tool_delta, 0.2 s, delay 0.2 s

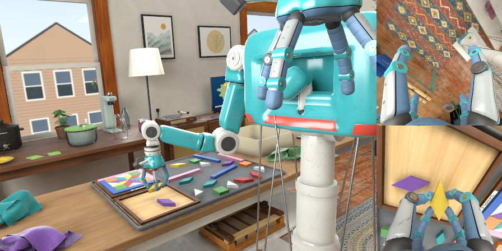R -152 413 1037, 0 100 0, -17 0 99, 31, tips 0 -22 124, 23 0 123, 0 23 123, -23 0 123. L 140 31 323, 0 100 -1, -59 1 81, 126, tips 0 73 123, 73 0 123, 0 -73 123, -73 0 123. Base. Camera 479, -1 18 98, 100 7 0

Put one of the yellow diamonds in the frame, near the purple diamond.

R535438510500500497485t500511496i487500495m500487495r511500496 L500501500
